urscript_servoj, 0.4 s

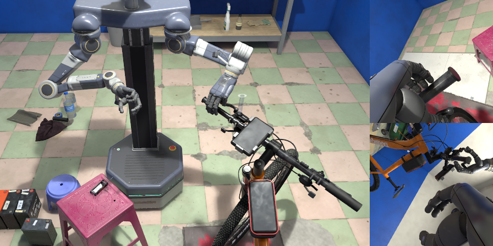R joints 60 43 -131 131 -53 -53 -10, 406 -15 982, 100 -9 1, 9 100 0, 31, tips 15 23 124, 24 70 126, 7 70 125, -10 40 66, -21 39 59. L joints 69 78 -49 86 93 -97 -30, 469 356 1053, 0 0 -100, -71 70 0, 64, tips 17 -7 126, 21 -87 124, 4 -85 125, -12 -83 121, -21 -39 60. Torso joints 524. Camera 1557 160 1933, -75 5 -66, 5 100 2
servoj([1.0536, 0.7548, -2.2888, 2.2932, -0.9255, -0.9320, -0.1753]) # right
rq_move(172) # right
set_thumb([0.015, 0.023, 0.124]) # right
set_index([0.024, 0.070, 0.126]) # right
set_middle([0.007, 0.070, 0.125]) # right
set_ring([-0.010, 0.040, 0.066]) # right
set_little([-0.021, 0.039, 0.059]) # right
servoj([1.2036, 1.3602, -0.8620, 1.4989, 1.6281, -1.6961, -0.5199]) # left
rq_move(84) # left
set_thumb([0.017, -0.007, 0.126]) # left
set_index([0.021, -0.087, 0.124]) # left
set_middle([0.004, -0.085, 0.125]) # left
set_ring([-0.012, -0.083, 0.121]) # left
set_little([-0.021, -0.039, 0.060]) # left
set_torso([0.524])

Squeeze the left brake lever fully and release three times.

servoj([1.0490, 0.7510, -2.2871, 2.2919, -0.9250, -0.9336, -0.1792]) # right
rq_move(171) # right
set_index([0.024, 0.069, 0.126]) # right
set_middle([0.006, 0.070, 0.125]) # right
set_little([-0.022, 0.039, 0.059]) # right
servoj([1.1966, 1.3640, -0.8633, 1.4894, 1.6257, -1.6911, -0.5218]) # left
rq_move(0) # left
set_thumb([0.005, 0.031, 0.112]) # left
set_index([0.021, -0.082, 0.125]) # left
set_middle([0.004, -0.081, 0.125]) # left
set_ring([-0.012, -0.082, 0.122]) # left
set_little([-0.021, -0.039, 0.059]) # left
